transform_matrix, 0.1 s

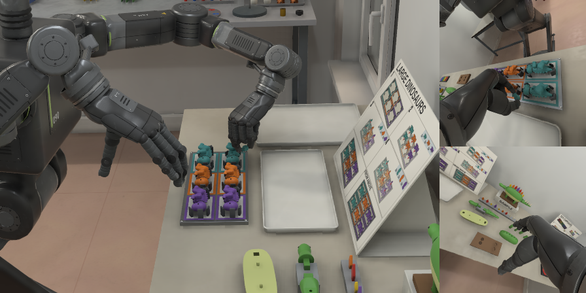R 357 -398 334, 0 0 -100, 100 0 0, 96, tips 15 -12 123, 21 106 124, 4 106 125, -13 107 122, -28 104 102. L 454 192 76, -1 -1 -100, 76 65 -1, 8, tips 15 -31 124, 15 -64 125, 7 -44 71, -10 -41 63, -21 -39 57. Base. Camera 599 -1266 827, -12 88 -46, 99 12 -4
right matrix: 0.000 1.000 -0.002 0.357 1.000 0.000 0.003 -0.398 0.003 -0.002 -1.000 0.334; gripper: 0.096; thumb: 0.015 -0.012 0.123; index: 0.021 0.106 0.124; middle: 0.004 0.106 0.125; ring: -0.013 0.107 0.122; little: -0.028 0.104 0.102
left matrix: -0.648 0.761 -0.010 0.454 0.761 0.648 -0.007 0.192 0.001 -0.012 -1.000 0.076; gripper: 0.008; thumb: 0.015 -0.031 0.124; index: 0.015 -0.064 0.125; middle: 0.007 -0.044 0.071; ring: -0.010 -0.041 0.063; little: -0.021 -0.039 0.057
base: 0.000 0.000 0.000

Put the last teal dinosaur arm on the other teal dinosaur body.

right matrix: 0.000 1.000 -0.001 0.357 1.000 0.000 0.004 -0.398 0.004 -0.001 -1.000 0.333
left matrix: -0.228 0.973 -0.025 0.431 0.973 0.229 0.011 0.209 0.017 -0.022 -1.000 0.076; gripper: 0.000; thumb: 0.015 -0.034 0.124; index: 0.015 -0.060 0.124; middle: 0.007 -0.043 0.071
